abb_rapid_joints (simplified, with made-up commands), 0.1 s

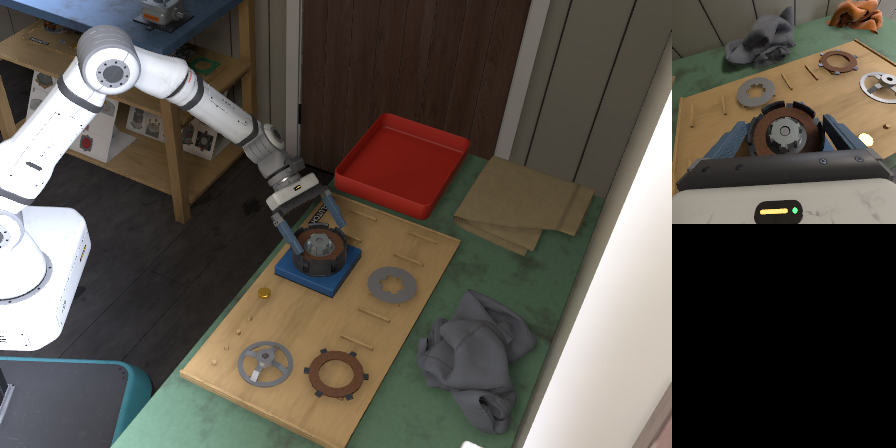R joints -22 37 101 -77 50 -54, 693 73 102, 56 -58 -59, -73 -69 -1, 110. Torso joints 392. Base. Camera 683 -1056 1188, 3 73 -68, 100 1 5
MoveAbsJ [-21.7,36.6,100.8,-76.7,50.2,-54.2], v10, fine, tool0;
g_MoveTo 110.0;
Set_torso [392.1];
Set_base [0.0,0.0,0.0];

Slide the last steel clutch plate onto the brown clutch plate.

MoveAbsJ [-21.7,36.3,100.9,-76.6,50.2,-54.4], v20, fine, tool0;
